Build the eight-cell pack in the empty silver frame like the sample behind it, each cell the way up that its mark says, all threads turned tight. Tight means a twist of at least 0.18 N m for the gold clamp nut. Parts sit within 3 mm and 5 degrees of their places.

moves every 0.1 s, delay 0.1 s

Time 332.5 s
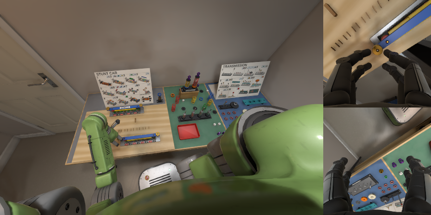C557 R629655295500600500410500544126t518426647i518574647m482574647r482426647e563620268 L427671303500600500585500447026t519521647i518479647m482479646r482520646e448636235

L500505499e501500498
Le501500499
hold
L500500499
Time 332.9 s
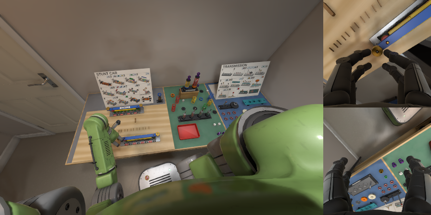C557 R629655295500600500410500544126t518426647i518574647m482574647r482426647e563620268 L427673303500600500585500447026t519521647i518479647m482479646r482520646e449637234

Lt500495500i500505500m500505500r500495500
hold
Lt500495500i500505500m500505500
Lt500495500i500505500m500505500r500495500
Lt500495500i500501500m500505500r500495500
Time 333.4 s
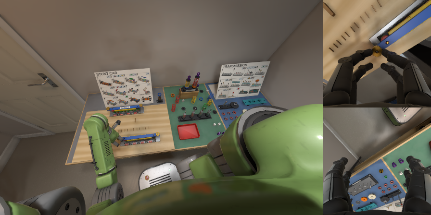C557 R629655295500600500410500544126t518426647i518574647m482574647r482426647e563620268 L428673303500600500585500447018t519517647i518483647m482484647r482516646e449637234

Lt500500499m500505500
Lt500501499m500505500r500495500
Lm500505500r500495500
Lm500505500r500495500
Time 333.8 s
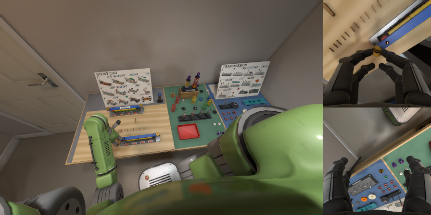C557 R629655295500600500410500544126t518426647i518574647m482574647r482426647e562620268 L428673303500600500585500447016t519515646i518483647m482489647r482511647e448637234

Lt500501501m500505500r500495500
Lt500497499i500507497m500506497r500494497
Lt500495498i500510496m500507496r500493496
Lt500494498i500510497m500508496r500492496
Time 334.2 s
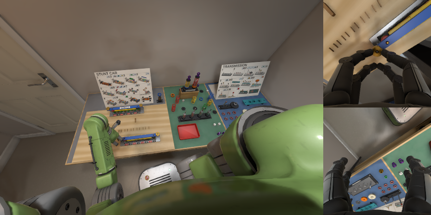C557 R629655295500600500410500544126t518426647i518574647m482574647r482426647e563620268 L428673303500600500585500447014t519515646i518485646m482494646r482507646e449637234

Lt500495498i500510497m500509496r500492496
L500503499t500496499i500511497m500510496r500490496
L500507498t500495498i500512496m500511495r500489495
L501511497t500493498i500513496m500512495r500488495
L501515497i500514495m500513494r500487494
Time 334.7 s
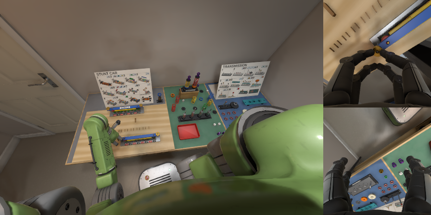C557 R629655295500600500410500544126t518426647i518574647m482574647r482426647e562620269 L427673303500600501585500447010t518512645i518486646m482494646r482506646e448637234

L500517497t500492497i500516494m500514493r500486493
Lt500492497i500518493m500515492r500484492
L500517498t500491497i500519493m500517491r500483491
Lt500490497i500521493m500518491r500482491
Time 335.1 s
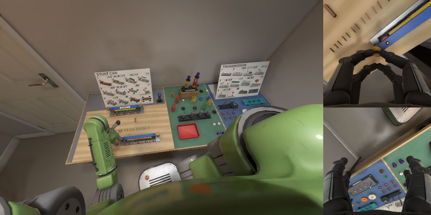C557 R629655296500600501410500544126t518426647i518574647m482574647r482426647e562620270 L427674304500600503585502447010t518512644i518485645m482495646r482506646e448639234

Lt500489497i500522492m500519490r500481490
L499516498496503501500t500488496i500523491m500520489r500480489
L499517498496508501500i500524490m500521488r500479488
L498517499496516501500t500487495i500525489m500522487r500478487
L497517501496525500500t500486494i500527488m500523486r500477486
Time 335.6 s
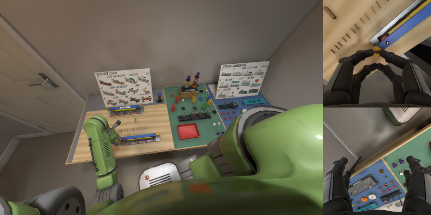C557 R629655296500600500410500544126t518426647i518574647m482574647r482426647e562620270 L427674304500600504582502443010t519511644i518485645m482495646r482505645e448639234

L496517502496530501500t500485494i500528487m500524485r500476485
L497517502496531501500i500529487m500525485r500475485
L497517502496532501500t500484493i500530486m500526484r500474484
L498517503497532501500t500483493i500531485m500527483r500473483
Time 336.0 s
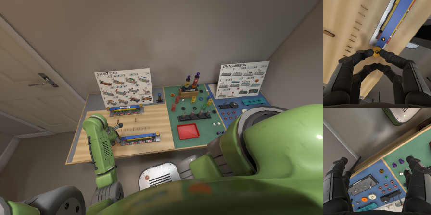C557 R629655296500600501410500544126t518426647i518574647m482574647r482426647e562620270 L426674306501600503552502415010t519511644i518485645m482495645r482505645e448637236

L499517503497532502500t500482492i500532484m500528482r500472482
L499517503497532502500t500481491i500533483m500529481r500471481
L500517503498532502500t500480491i500534482m500530480r500470480
L500517503498532502500t499479490i500535481m500531479r500469479
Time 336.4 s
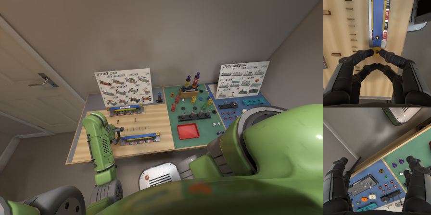C557 R629655296500600501410500544126t518426647i518574647m482574647r482426647e562620270 L425674308501600502507502400010t519512644i518485645m482495645r482505645e447635238

L501517503498532502500i500536481m500532478r500468479
L502517503498532502500
L502517502499532502500
L503517502499532501500
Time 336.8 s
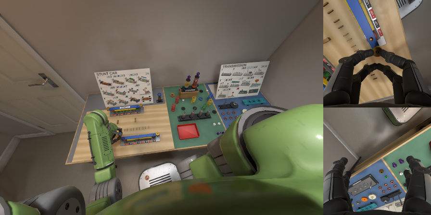C557 R629655296500600501410500544126t518426647i518574647m482574647r482426647e562620270 L425674310501600501460501408010t519512644i518485645m482495645r482505645e446633240

L503517502499532501500
L503517501499532501500
L504517500500532501500
L504517500500532501500
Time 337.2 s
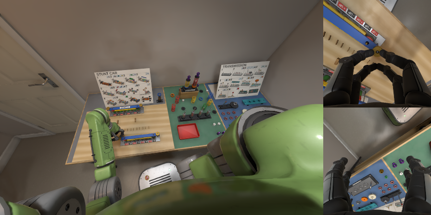C557 R629655296500600500410500544126t518426647i518574647m482574647r482426647e562620269 L427674311501600500423501437010t519512644i518486645m482495645r482505645e446631241

L504517499500532501500
L505517499500532500500
L505517498500533500500
L504517498501532500500
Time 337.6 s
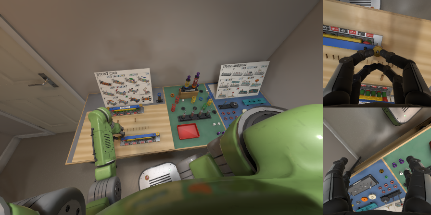C557 R629655296500600500410500544126t518426647i518574647m482574647r482426647e562620269 L429674312500600500402500479010t519512644i518486645m482495645r482505645e446630241

L504517497501532499500
L504517496500532499500
L504517496500533499500
L504517496500533499500
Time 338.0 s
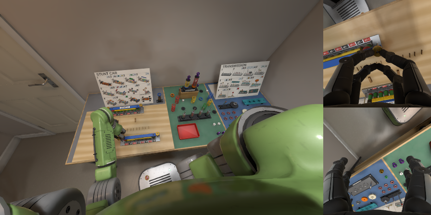C557 R629655296500600500410500544126t518426647i518574647m482574647r482426647e562620269 L431674312499600500404499527010t519513644i518486645m482495645r482505645e447628240

L504517495500532499500
L503516494500532498500
L503516494500530498500
L502516495500526498500
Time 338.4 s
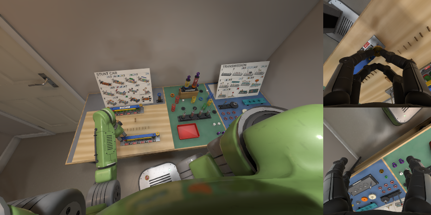C557 R629655296500600500410500544126t518426647i518574647m482574647r482426647e562620269 L432674311498600500427499568010t519513644i518486645m482495645r482505645e447626238

L501516495500522498500
L501516495500521498500
L501516495499522497500
L500516495499522497500
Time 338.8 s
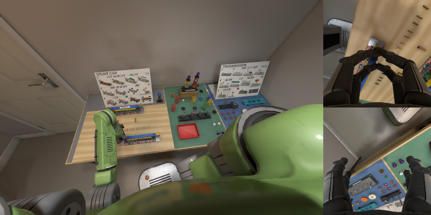C557 R629655296500600500410500544126t518426647i518574647m482574647r482426647e562620269 L433674310498600501454498589010t520513644i518486645m482495645r482505645e448625236

L500516495499521497500
L500516495499521498500
L500516495499522498500
L500516495499522497500
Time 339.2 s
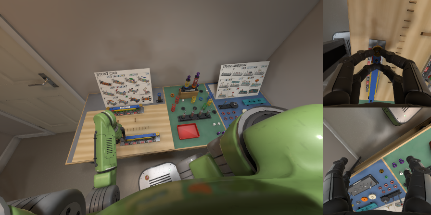C557 R629655296500600500410500544126t518426647i518574647m482574647r482426647e562620269 L434674308498600501483499598010t520512644i518486645m482495645r482505645e448624234

L499516495499519497500
L498501502500497500500
hold
L500502503
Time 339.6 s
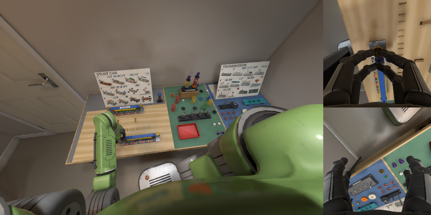C557 R629655296500600500410500544126t518426647i518574647m482574647r482426647e562620269 L434673307496600501498499600010t520513645i518487646m482495645r482505645e449623232

hold
hold
L500507501e500508501
L500511501
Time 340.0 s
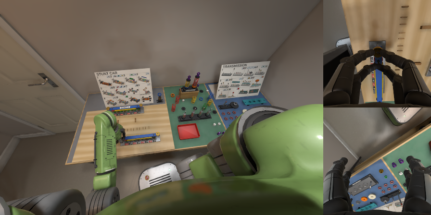C557 R629655296500600500410500544126t518426647i518574647m482574647r482426647e563620269 L434673307496600501494499600010t519513645i518487646m482495645r482505645e449623232

L501515500
L500519499
L500519499
L500519499
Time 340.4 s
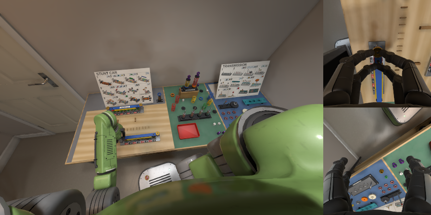C557 R629654296500600501410500544126t518426647i518574647m482574647r482426647e562619270 L433673308495600502494497600010t519512645i518486645m482495645r482505645e448625233

hold
hold
L500519499498502496500
L500519498498506494500
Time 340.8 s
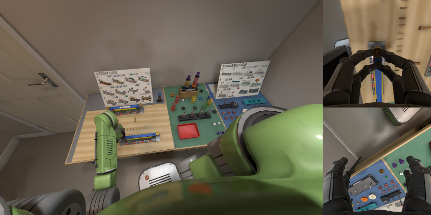C557 R629654296500600501410500544126t518426647i518574647m482574647r482426647e562619270 L433673309494600502495497600010t519512645i518486645m482495645r482505645e448625233

L500519497497511493500
L500519497497513494500
L500519496498513496500
L500519496498511497500
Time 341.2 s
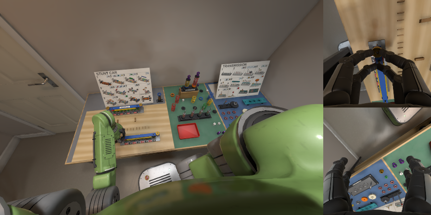C557 R629654296500600501410500544126t518426647i518574647m482574647r482426647e562619270 L433673308498600502508499600010t520511644i518485645m482495645r482505645e448624234

L500519497498507497500
L501519497498506496500
L501519497498506496500
L501519497497506496500
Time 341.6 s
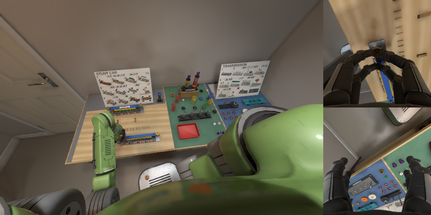C557 R629654296500600501410500544126t518426647i518574647m482574647r482426647e562619270 L433673308498600502517498599010t520512644i518485645m482495645r482505645e449623233

L501519497497506497500
L501519497497509497500
L501519496498512496500
L501518495498513496500
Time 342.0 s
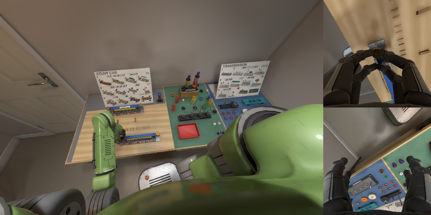C557 R629654296500600500410500544126t518426647i518574647m482574647r482426647e562619270 L433673307498600502526499596010t520511644i518485645m482495645r482505645e449623233

L502518495497513497500
L502517495497511497500
L503517494497509496500
L503517494497508496500
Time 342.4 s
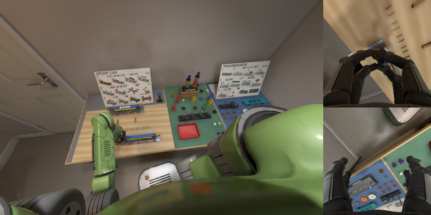C557 R629654296500600500410500544126t518426647i518574647m482574647r482426647e563619269 L432673307498600503541498591009t520510643i518485646m482495645r482505645e449622231

L499500501500498500500
L500500501
hold
hold
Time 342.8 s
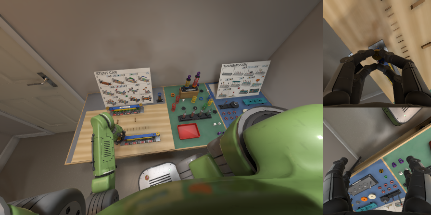C557 R629653295500600500410500544126t518426647i518574647m482574647r482426647e563619269 L432673306497600503541499591008t519511644i518486646m482495645r482505645e450622230

hold
hold
L500500500500500500500
hold
hold
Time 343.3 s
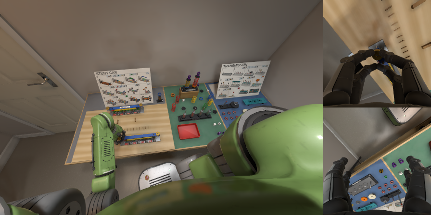C557 R629654295500600500410500544126t518426647i518574647m482574647r482426647e563619269 L432673306497600502540499592008t519511645i518487646m482495645r482505645e450622230

hold
L500500499500500500500
hold
Lm500531478r500469479
Lm500530478r500470479
Li500534479
Lm500529479r500471479
Lm500528479r500472479
hold
Lm500527480r500473480
Lt500482491i500531482m500522483r500478483
L500501500500501499500t500492496i500517491m500505494r500495494
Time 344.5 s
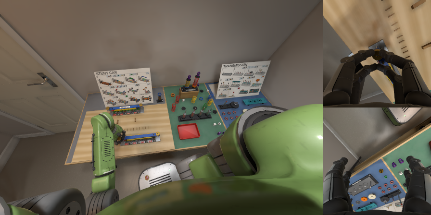C557 R629654295500600500410500544126t518426647i518574647m482574647r482426647e563619268 L432673306497600502540499592008t519511645i518487646m482495644r482505643e450622230

L501502501t500505501i500499499m500485502r500515502
L501502500500501499500t500510502i500492500m500477504r500523504
Lt499512503i500491501
Lt499511502i500491501m500488502r500512502
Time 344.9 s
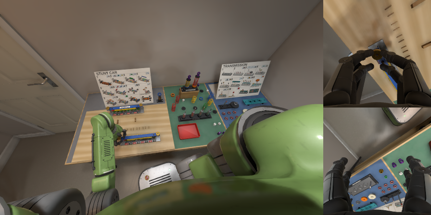C557 R629654295500600500410500544126t518426647i518574647m482574647r482426647e563619269 L433673306498600502541499591017t519517646i518483646m482481645r482519645e450622231

Lt500503501m500497501r500503501
Lt500499500i500499500m500501501r500499501
Li500502500m500502501r500498501
Lm500503500r500497500
hold
